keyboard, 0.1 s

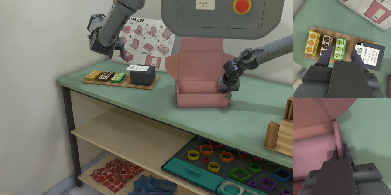R 367 660 1361, 1 85 53, 100 0 -3, 14. L -169 540 1623, 10 88 46, 98 0 -22, 64. Base. Camera 686, -1 44 90, 100 2 0

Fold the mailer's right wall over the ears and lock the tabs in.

R> x4
